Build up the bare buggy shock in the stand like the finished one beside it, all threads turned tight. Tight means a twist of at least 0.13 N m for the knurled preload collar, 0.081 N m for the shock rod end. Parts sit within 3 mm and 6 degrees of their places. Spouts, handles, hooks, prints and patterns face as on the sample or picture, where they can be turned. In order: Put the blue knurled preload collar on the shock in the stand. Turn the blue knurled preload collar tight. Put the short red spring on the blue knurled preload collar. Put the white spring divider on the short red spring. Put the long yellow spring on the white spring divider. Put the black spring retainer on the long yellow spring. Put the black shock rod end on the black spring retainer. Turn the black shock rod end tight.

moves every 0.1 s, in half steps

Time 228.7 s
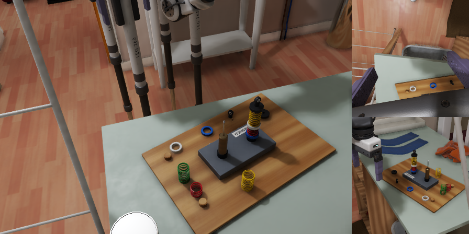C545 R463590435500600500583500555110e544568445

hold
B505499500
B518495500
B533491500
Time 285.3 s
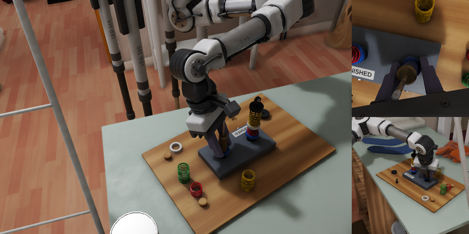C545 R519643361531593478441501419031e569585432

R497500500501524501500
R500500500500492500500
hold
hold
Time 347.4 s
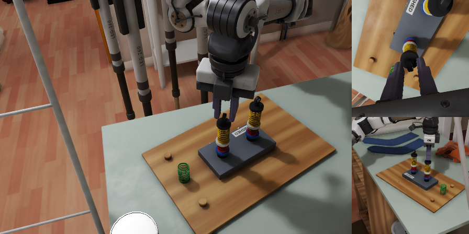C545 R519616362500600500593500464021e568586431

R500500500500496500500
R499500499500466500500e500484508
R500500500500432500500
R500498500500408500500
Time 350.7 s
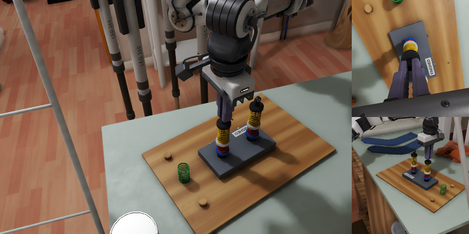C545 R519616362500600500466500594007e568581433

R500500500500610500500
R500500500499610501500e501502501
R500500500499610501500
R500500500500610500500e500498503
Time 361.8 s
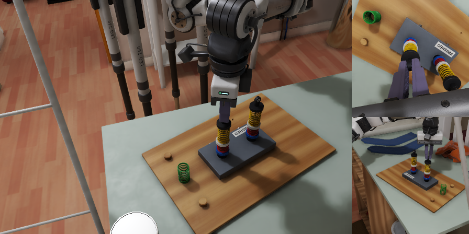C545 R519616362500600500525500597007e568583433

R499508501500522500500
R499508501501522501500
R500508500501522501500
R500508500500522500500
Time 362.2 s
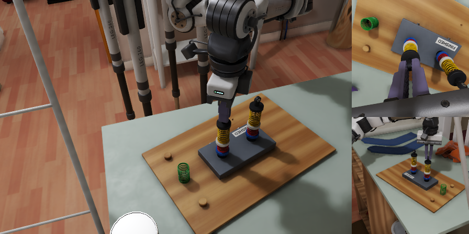C545 R519616362500600500540500592007e568584432

R499508501500526500500
R499508501501548501500e503506500
R499508501501572501500e501494504
R499508501500590500500e501502501
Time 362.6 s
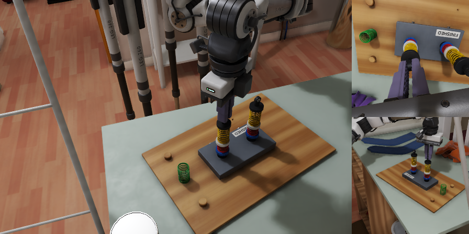C545 R519616362500600500568500573007e568583432

R500508500500602500500e503512497
R500508500500608500500e501502501
R499508501500602500500e503504500
R500508500500574500500e503512497
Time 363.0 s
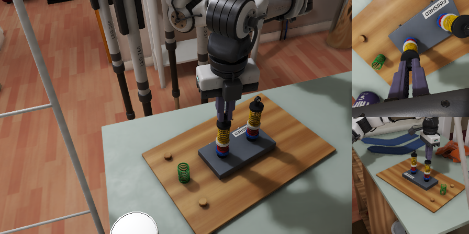C545 R519616361500600500600500507007e568584432

R500508500500546500500
R501508501500532500500
R501508501500530500500
R501508501501530499500
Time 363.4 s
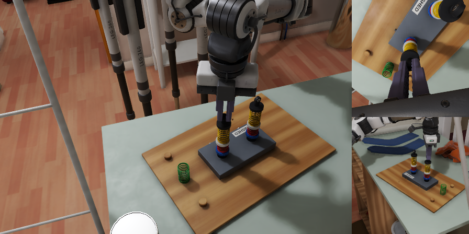C545 R519616361500600500598500479007e568586432

R500508500501526499514
R500508500500518500500
R501508501500510500500
R501508501500506500500
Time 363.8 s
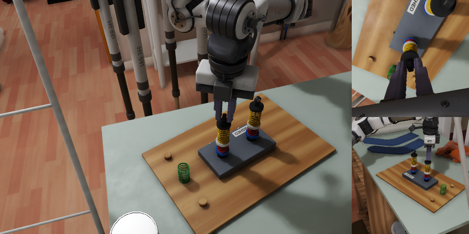C545 R519617362500600500594500467021e568587431

R500502500500504500500
R499500501500504500500
R500500500500504500500
hold
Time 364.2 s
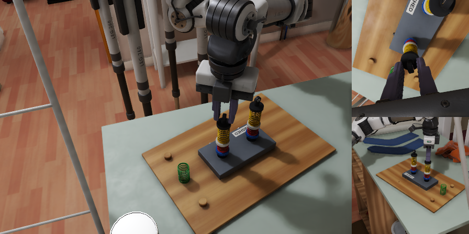C545 R519617362500600500593500464021e569587431

R500500500500496500500
R497496500500466500500
R500492500500432500500
R500492500500408500500
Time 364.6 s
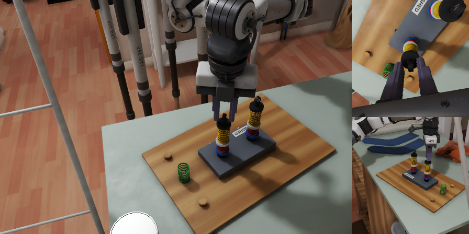C545 R519617362500600500599500489021e568585432

R500498500501396501500
R500500500501392501500
R500500500500390500500
R500500500500390500500
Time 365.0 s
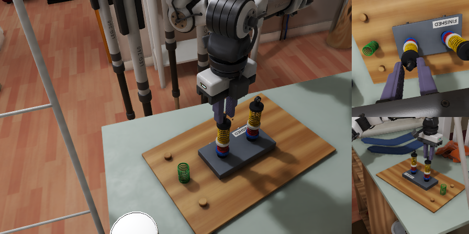C545 R519616362500600500577500564021e567579434

R500500500501390501500
R500500500501390501500e496480507
R500500500500390500500e498490504
R500500500500390500500e500502500
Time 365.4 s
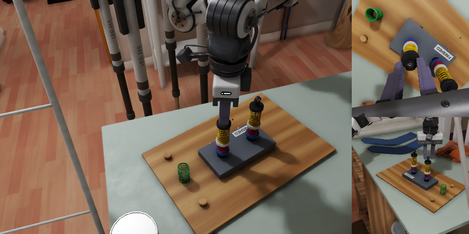C545 R519616362500600500505500600021e567575436

R500500500500390500500e501504499
R500500500501390501500e499496501
R500500500501392501500e500500500
R500500500500402500500
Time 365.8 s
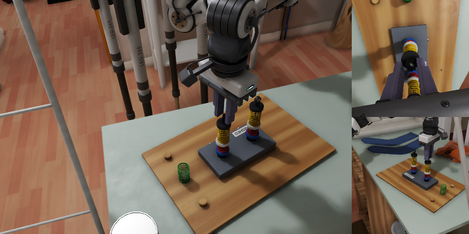C545 R519616362500600500430500572021e567575436

R500500500500418500479e499496501
R499500501500448500500
R500500500500476500500
hold
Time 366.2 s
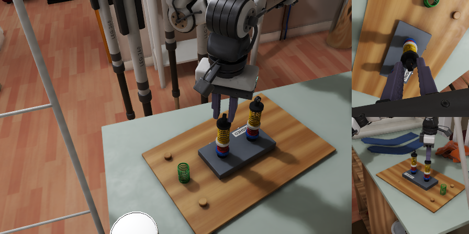C545 R519616362500600500407500537021e566574437

R500500500500498500500
hold
hold
hold
hold
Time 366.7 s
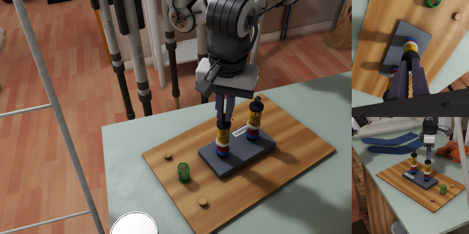C545 R519616362500600499407500536008e566574437

R499506501500536500500
R500510500500572500500
R500510500500596500500
R500512500501602499500
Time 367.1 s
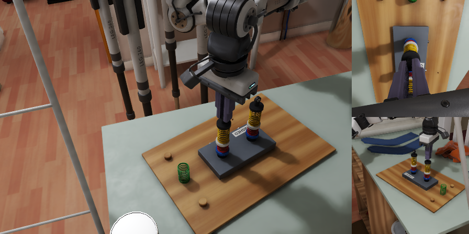C545 R519616362500600499437501578008e567578435

R500510500501582499500
R500500500500500500500
hold
hold
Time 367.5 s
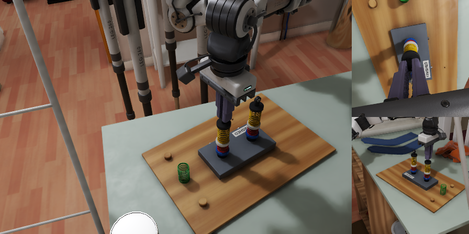C545 R519616362500600499445501584007e568579435

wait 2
R500502500500500500500
R500506500500508500500
R501512499501516501500
R501512499501522501500
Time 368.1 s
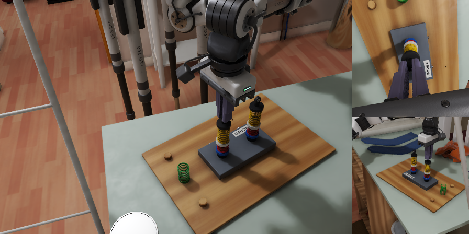C545 R519616362500600499449501586007e568580434

R501512499500522500500
R501512499501518499500
R501512499501512499500
R501512499500510500500
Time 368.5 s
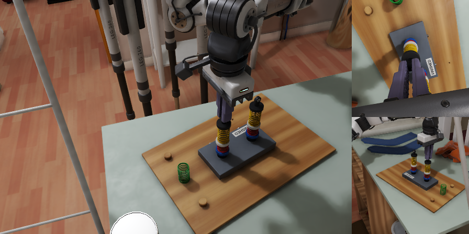C545 R519616362500600499459500591007e568580434

R501512499501510499500
R501512499501510499500
R501512499500510500500
R501512499500510500500
